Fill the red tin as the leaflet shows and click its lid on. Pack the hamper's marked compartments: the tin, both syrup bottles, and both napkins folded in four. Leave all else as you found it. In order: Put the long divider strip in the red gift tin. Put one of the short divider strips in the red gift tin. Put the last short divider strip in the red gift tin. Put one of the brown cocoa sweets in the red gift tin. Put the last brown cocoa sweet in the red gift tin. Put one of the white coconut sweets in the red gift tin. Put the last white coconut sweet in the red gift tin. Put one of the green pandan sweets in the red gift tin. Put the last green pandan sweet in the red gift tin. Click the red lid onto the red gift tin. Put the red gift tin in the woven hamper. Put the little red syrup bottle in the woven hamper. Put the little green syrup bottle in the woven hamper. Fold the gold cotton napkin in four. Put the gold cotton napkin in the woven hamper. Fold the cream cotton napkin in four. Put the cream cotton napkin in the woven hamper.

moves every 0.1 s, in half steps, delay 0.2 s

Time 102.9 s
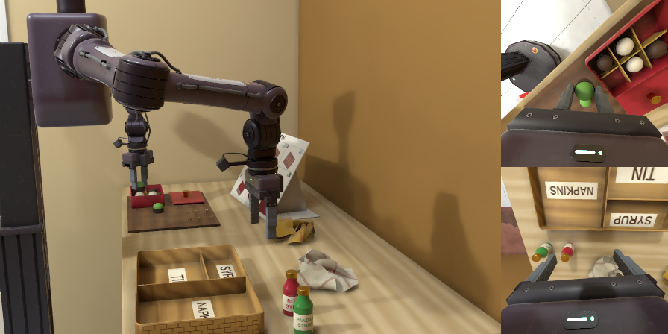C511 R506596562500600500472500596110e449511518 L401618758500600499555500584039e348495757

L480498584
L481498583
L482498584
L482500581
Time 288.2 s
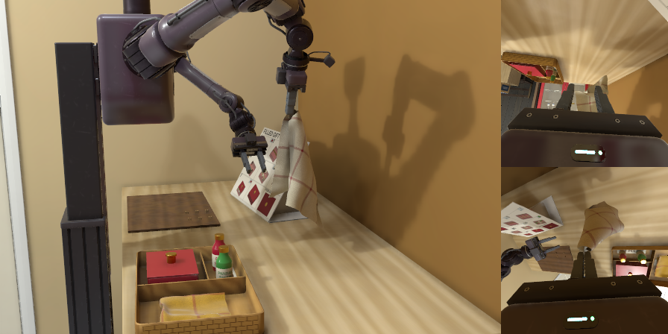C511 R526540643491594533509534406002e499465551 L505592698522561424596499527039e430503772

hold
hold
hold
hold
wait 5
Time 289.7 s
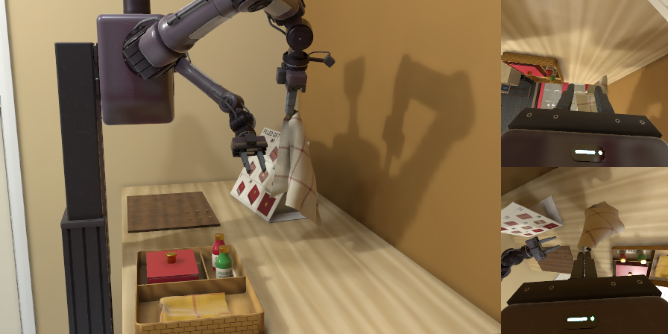C511 R527540643491594533508534406002e499465551 L505592698522561424596499528039e430503772

R497500498500522500500 L498498472492482494500
R497498498500522500500 L496500468491480496500e497504500
R500498497500524500500 L496502468491480496500e503504500
R500498497500524500500 L499500470491482496500e501512498
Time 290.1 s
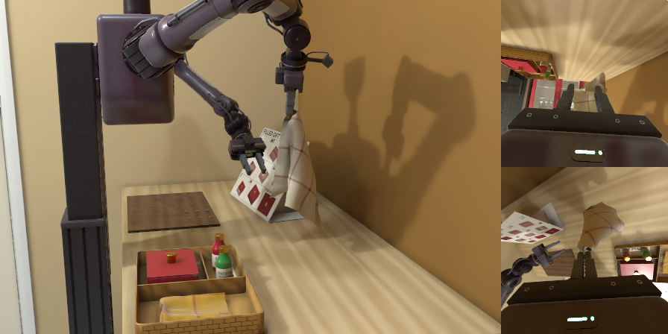C511 R526540643494594534497534406002e499466550 L505592694531557424593498537039e428504772

R498498499500524500500 L498500469491482496500
R498498499500522500500 L498500469492480494500
R497500498501522498500 L498500469492480494500
R497500498501524498500 L499502470492480494500
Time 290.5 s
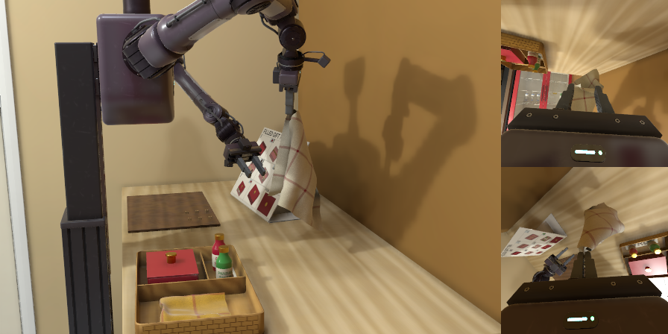C511 R527540643500594534480533408002e499466549 L505592687543551426587499550039e428506772

R497498498500524500500e499494504 L500502466492480494500
R500498497500524500500 L501502464492480494500
R498498499500524500500 L501500461493482493500e515540489
R497500498500524500500 L502500460494482491500
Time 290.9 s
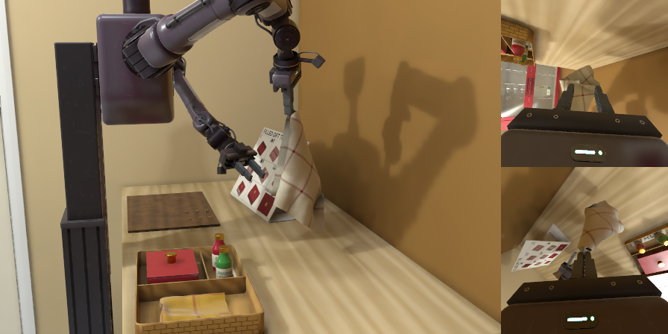C511 R526540643508594533462534414002e498466548 L505593679558544431577499564039e431512771

R498498499500522500500 L504500461493480490500
R498498499500522500500 L504500461491480491500
R498500499500524500500 L502502462493482493500
R497500498500524500500 L502502462493482493500
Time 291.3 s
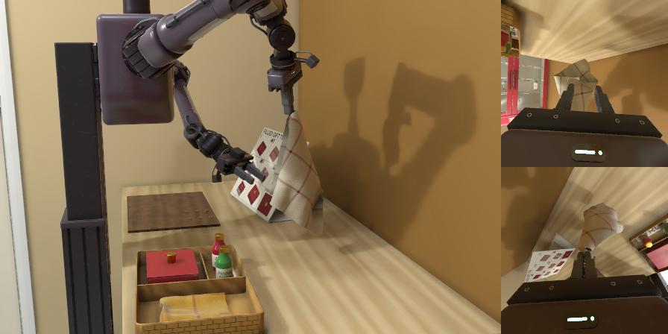C511 R527540643513594531448534422002e499466549 L506593671570536438567498574039e435523767

R497498498500524500500 L504500464493480493500
R498498499500522500500 L502500470495484494500
R498498499500522500500 L501500478496490495500
R497500500500524500500e502490514 L500498490498494496500
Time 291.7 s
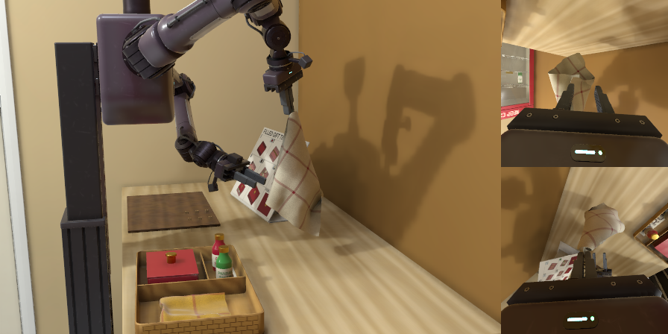C511 R527540643518594529436533431002e499465550 L507594664578530446557499582039e438532762

R497500500500524500500
R496498499500518500500
R496496499500512500500
R498498499
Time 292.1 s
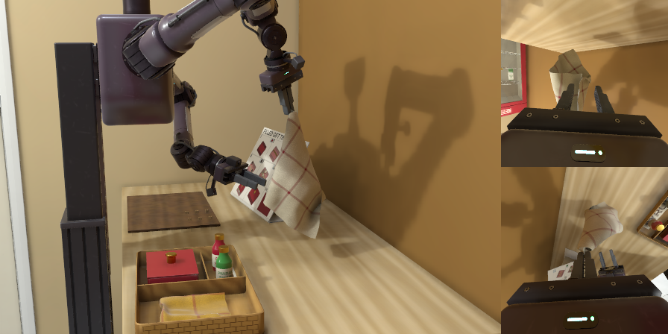C511 R527540643523594525423533445002e500464553 L508594661582527449553499585039e440537759

L498500499
hold
hold
hold
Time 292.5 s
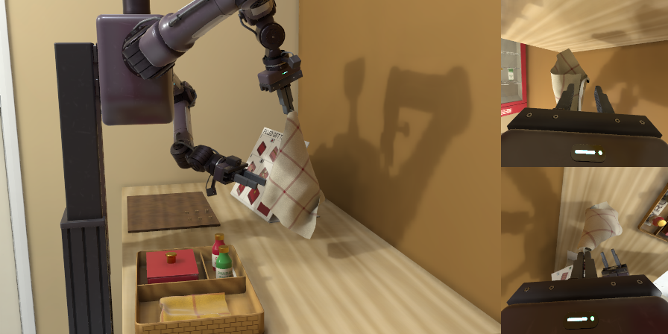C511 R527540643524594524421533448002e500463554 L508594661582527449553499585039e440537759

hold
hold
hold
hold
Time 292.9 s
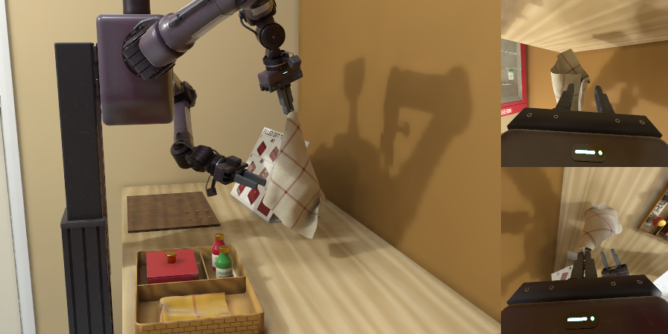C511 R527540643524594524421533448002e500463554 L508594661582527449553499585039e440537759

hold
hold
R497498498501502498500
hold
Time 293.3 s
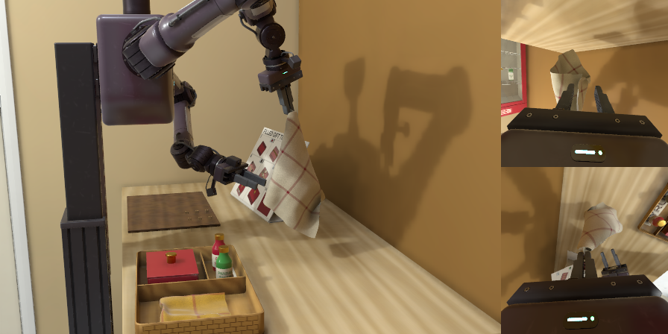C511 R527540643524594524421533448002e500463554 L508594661582527449553499585039e440537759

hold
hold
hold
hold
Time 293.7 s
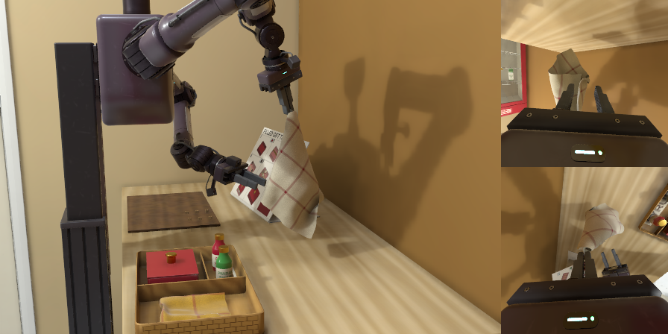C511 R526540642525594524421534449002e500463553 L508594661582527449553499585039e440537759

hold
hold
hold
hold
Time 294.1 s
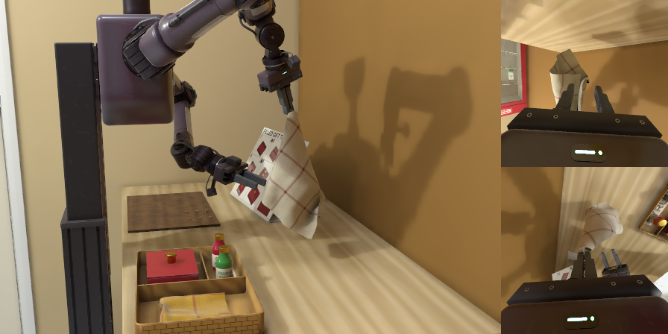C511 R527540642525594524421534449002e500463553 L508594661582527449553499585039e440537759

hold
L503502495500500500497e513498495
L513504489
R498500499 L523506485
L527510483
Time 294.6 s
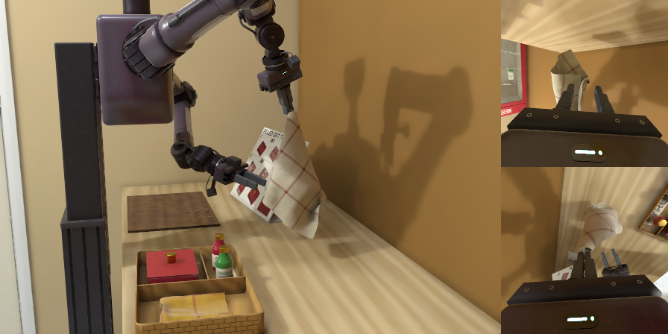C511 R526540642525594524421534449002e500463553 L508594661582527449553499585039e440537758

L528508481
L527510483
L530508482
L528508481
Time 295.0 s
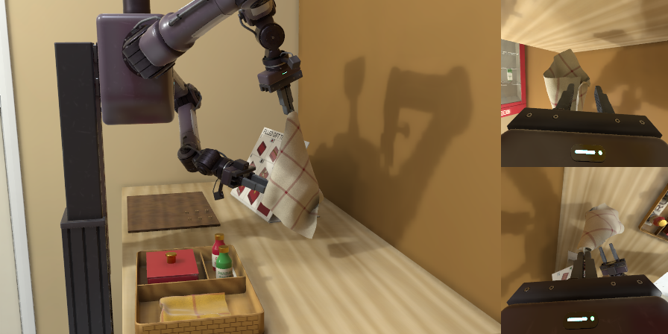C511 R527540642525594524421534449002e500463553 L514596657582527449553499585039e445539755

L522508486
L516504492
L506502495
hold
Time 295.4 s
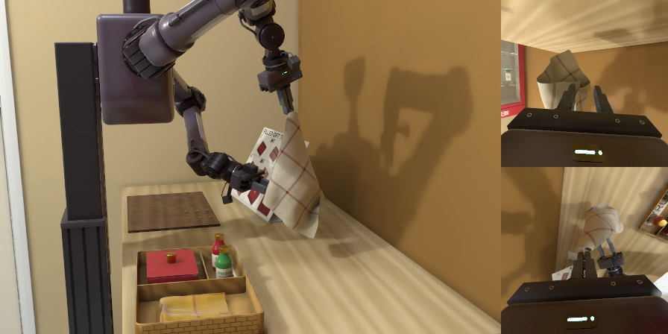C511 R527540642525594524421534449002e500463553 L521598654582527449553499585036e448542751

hold
hold
hold
hold
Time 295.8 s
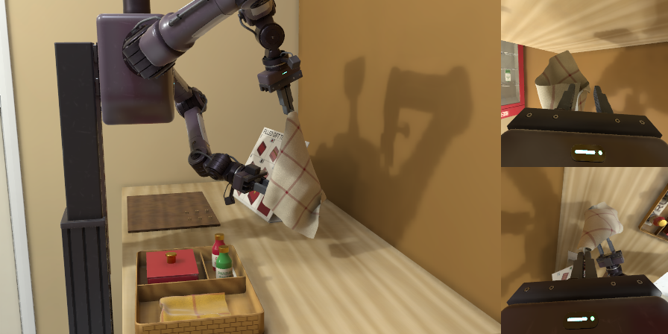C511 R527540642525594524421534449002e500463553 L522599653582527449553499585036e449542751

hold
L497498500
hold
hold
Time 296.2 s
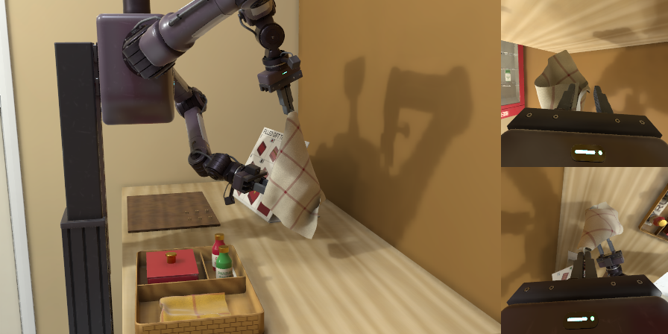C511 R527540642525594524421534449002e500463553 L522599653582527449553499585036e449542751

hold
hold
hold
hold
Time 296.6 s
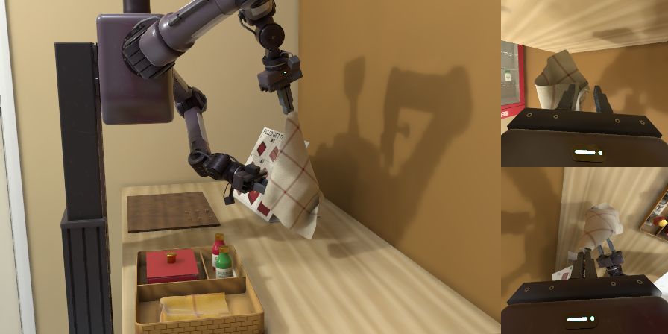C511 R527540642525594524421534449002e500463553 L521599653582527449553499585036e449542751

hold
hold
hold
hold
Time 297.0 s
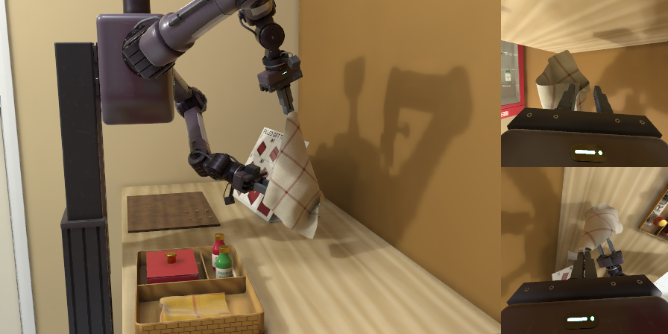C511 R527540642525594524421534449002e500463553 L521599653582527449553499585036e449542751

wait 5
L497498500500500500496
hold
hold
hold
hold
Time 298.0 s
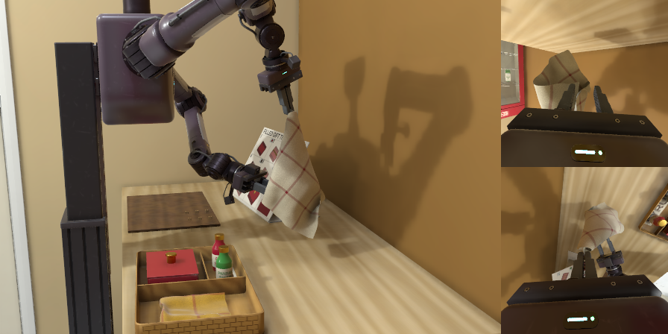C511 R527540642525594524421534449002e500463553 L521599653582527449553499585036e449542751

L498500499500500500496
hold
L498498499500500500496
hold
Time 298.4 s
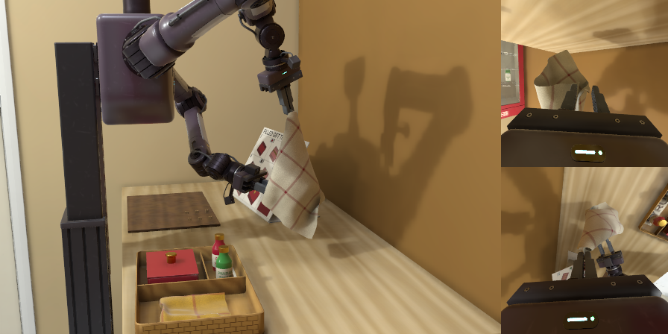C511 R527540642525594524421534449002e500463553 L521599653582527449553500585028e449542751

L499498502500500500496
hold
L498500499501500498496
hold
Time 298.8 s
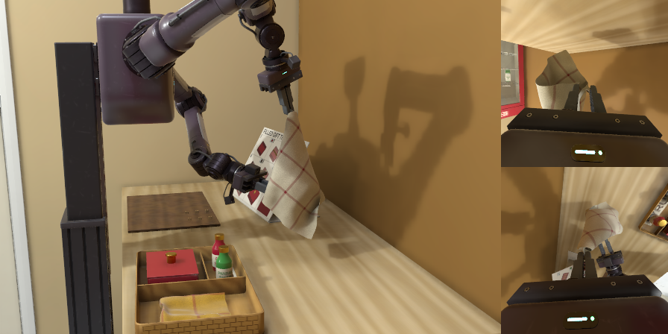C511 R527540642525594524421534449002e500463553 L522599653582527449553500585020e449542751

L498498499500500500496
L497498500
L497498500500500500497
hold
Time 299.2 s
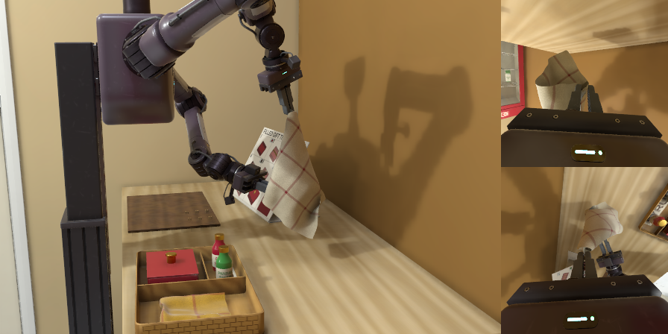C511 R527540642525594524421534449002e500463553 L522599653582527449553499585012e449542751

L498498499500500500497
hold
L498498499500500500497
hold
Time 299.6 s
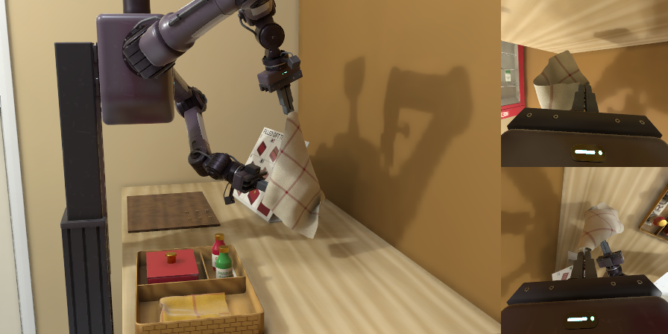C511 R527540642525594524421534449002e500463553 L522599653582527449553499585002e449542751

L497500500
L497500500500500500505
hold
hold
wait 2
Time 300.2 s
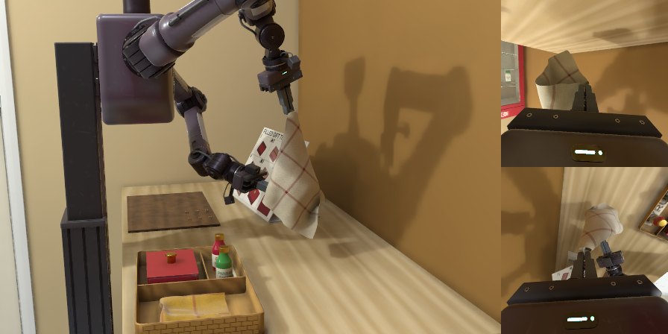C511 R527540642525594524421534449002e500463553 L521599653582528449553499585002e449542751

hold
hold
R497500498497496500500 L497498505503502502500
R493502495497492500500 L492496511505504503500
R495504494497490500500 L490496515507506505500
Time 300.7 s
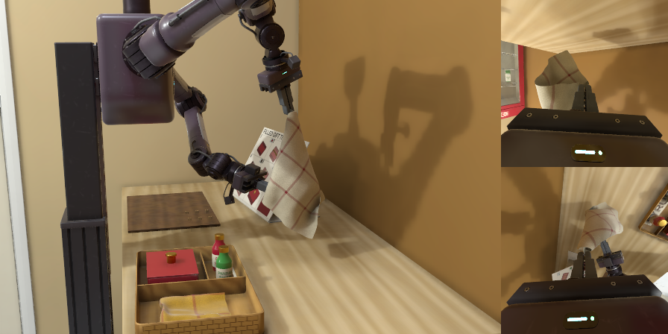C511 R527540642525594524421534449002e500463553 L521599653582528449553499585002e449542751

R493506493497490500500 L488496516509508504500e502470521
R493506493497488500500 L488496516513508507500
R493506490494486501500 L487494518511508508500
R492508487494484501500 L485492521513510509500
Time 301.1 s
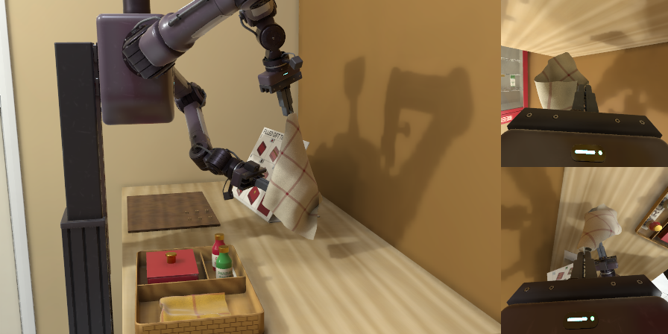C511 R526541641522595523425532442002e500464552 L520598656579533448556497583002e448537755

R490510486494482501500 L484490526516512512500
R489512485494480501500 L483486527518514513500
R489512485492476501500 L482482529520514514500
R488512482492474501500 L481480530521516515500
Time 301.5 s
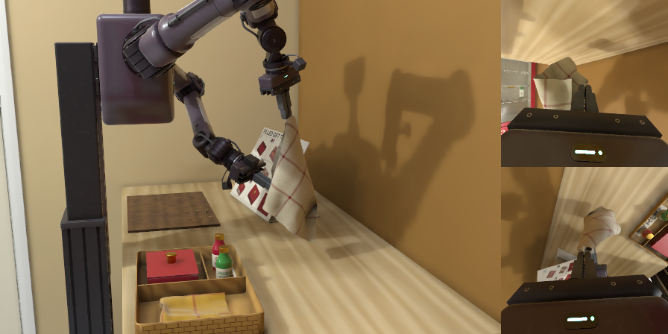C511 R525543639519596522432529432002e499465551 L517597661572544446563493578002e446528761

R488514482492472501500 L479476529523518516500
R485516480490470503500e498498499 L477472528524520517500
R486516478490470503500e497496500 L477468528526520519500
R486516478490468500500 L479464526528520520500
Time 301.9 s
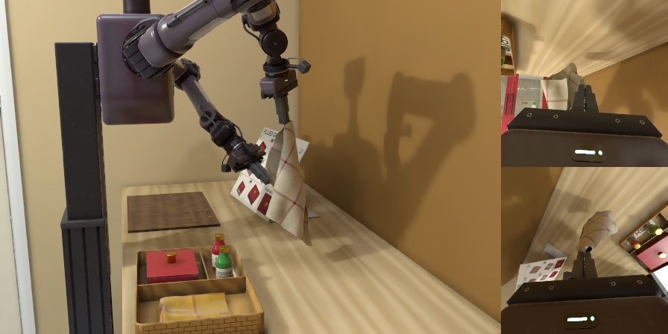C511 R523546635514597520447524419002e499466550 L513592668560560447572488568002e442517767

R486518478490468500500 L480462525528520520500e524448500
R487518476490468503500 L481460523528520520500e537448490
R487516476490468503500 L482458519528520520500
R488514479492470501500 L483458513526518519500
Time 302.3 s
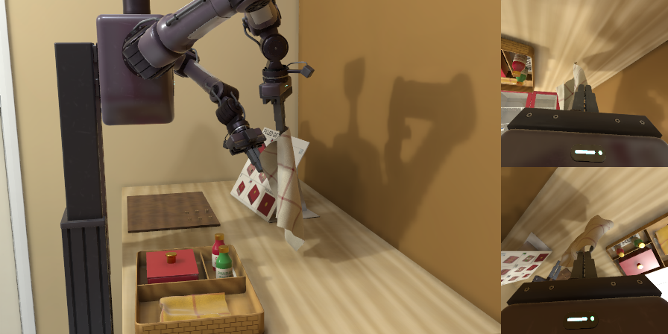C511 R520551630507599514470516406002e499466549 L508584675541579454584487552002e445503768

R487516481490472500500 L485458511524518517500
R487514481492474501500 L485458507523516516500
R487512483492476501500 L487460505521516515500
R489512485492478501500 L489462502520514514500
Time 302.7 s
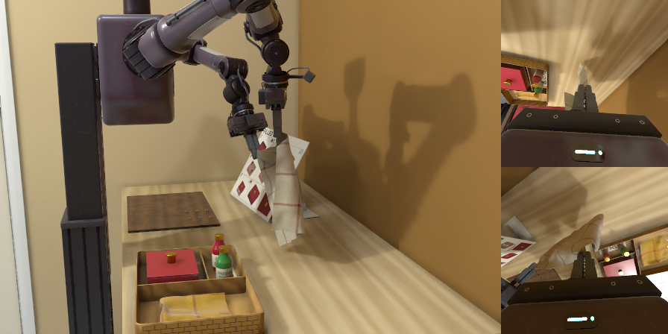C511 R517554626503600508492508401002e499466550 L505575679524591465592490538002e454494764

R492510487494480501500 L491464499518512513500
R494508488494484501500 L492470497515510510500
R493508490494486501500 L493474495513510509500
R491506491497486500500e503494507 L492476494511508508500e526466474
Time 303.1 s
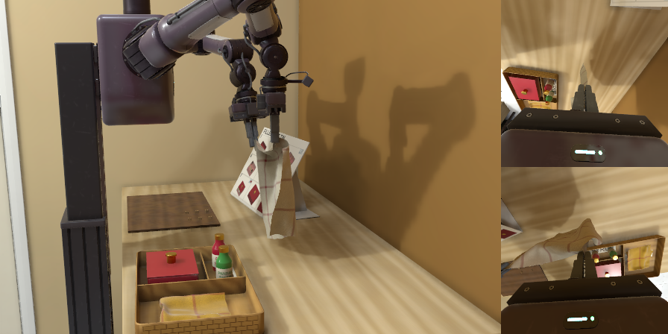C511 R516557623501600504507504400002e499466551 L503568679513596476595494529002e460488760

R493504493497488500500 L492478497510508507500e521462474
R493504493497490500500 L492482497508506506500e515468479
R493502495497492500500 L495484497507506505500e513476482
R497500498 L497490498e507486490
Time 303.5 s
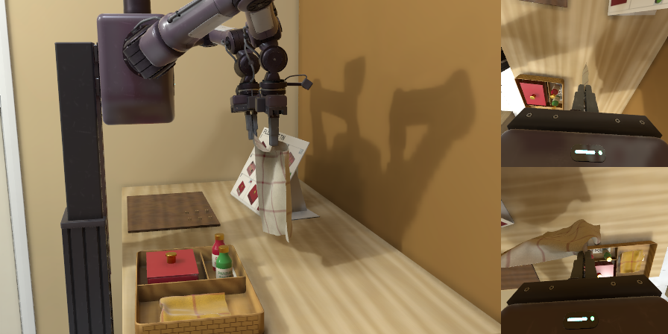C511 R515559621500600501518501402002e500465552 L502562679505599484598498522002e466479753

Le503494495
hold
L497498500
hold
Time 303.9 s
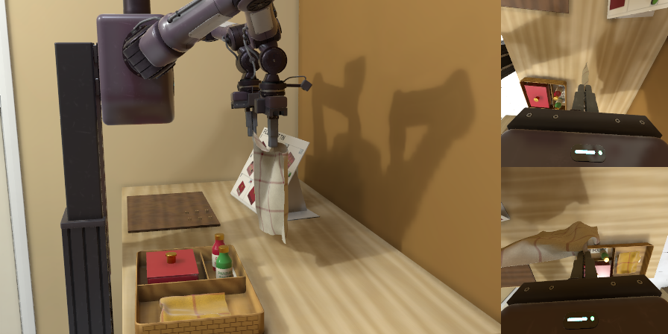C511 R514559620500600500521500402002e500464552 L502561678504599486598499520002e467477752

hold
R496498499
hold
R497498500
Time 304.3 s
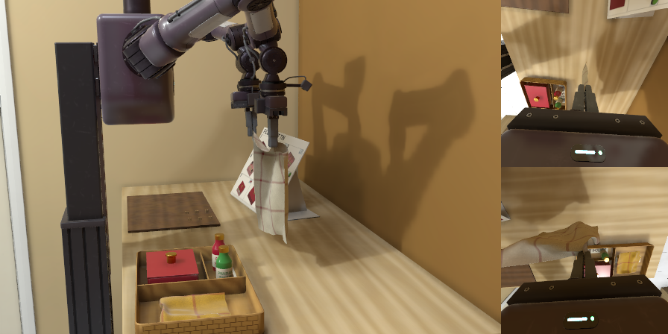C511 R514559620500600500521500402002e500464552 L502561678504599486598499520002e467477752

hold
hold
hold
hold
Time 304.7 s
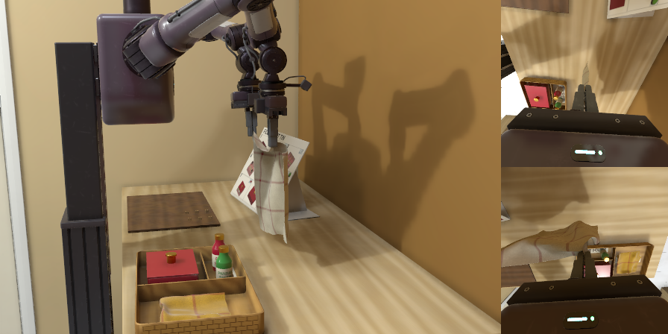C511 R514559620500600500520500402002e500464552 L502561678504599486598499520002e467477752

hold
hold
hold
hold
hold
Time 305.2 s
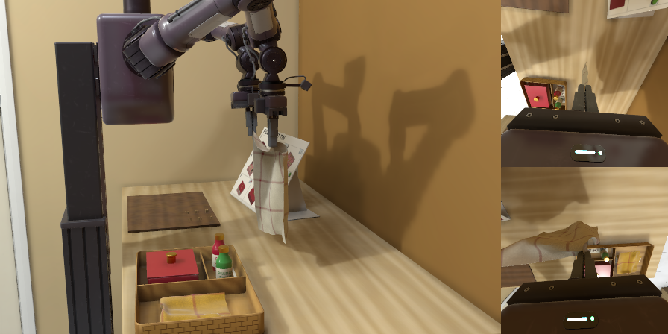C511 R514559620500600500520500402002e500464552 L502561678504599486598499520002e467477752

hold
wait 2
R494502498 L496500499
R491506499 L492502497
R490508497 L490502497
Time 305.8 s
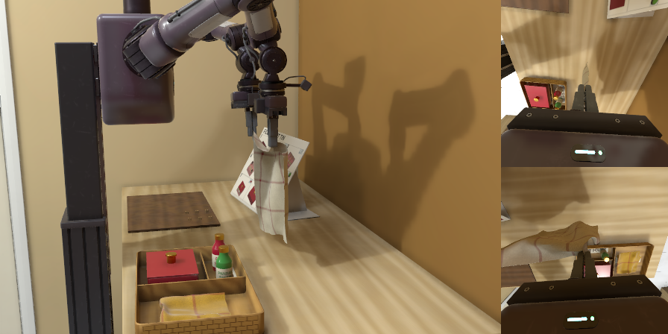C511 R514559620500600500521500402002e500464552 L502561678504599486598499520002e467477752

R488508496 L488502496
R486510495 L486504495
R486512492 L486506495
R486514492 L486508495
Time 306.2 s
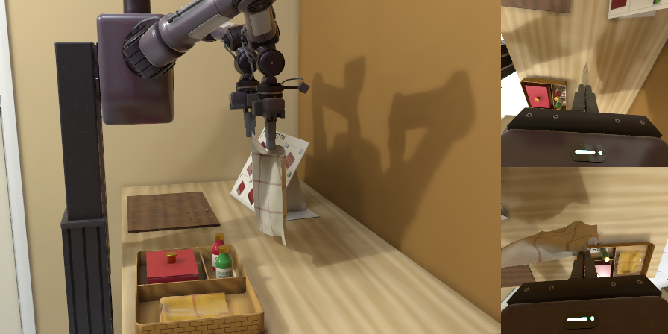C511 R513561620500600500521500402002e500465552 L500561678504599486598499520002e467477752

R486518492 L485510494
R486522492 L486512492
R487526493 L487514493
R493530495 L493520495
